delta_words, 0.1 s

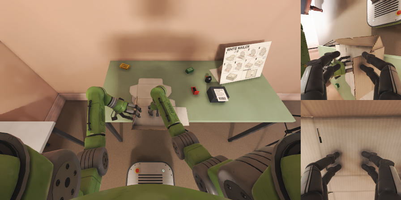R 46 801 405, -1 100 1, -100 -1 1, 52, tips 18 -34 146, 18 34 147, -18 36 147, -18 -34 147. L -92 658 317, 70 71 -10, -70 70 11, 53, tips 19 34 147, 18 -35 147, -18 -35 147, -18 32 146. Base. Head 0 57. Camera 819, 0 84 54, 100 0 0

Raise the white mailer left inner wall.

R right 1 down 11 near 2 tipaway 0 open 7t500500500i500507502m500500501r500497501 L left 48 down 4 away 2 tipaway 0 close 1i500500500m500500500r500500500 B500500500
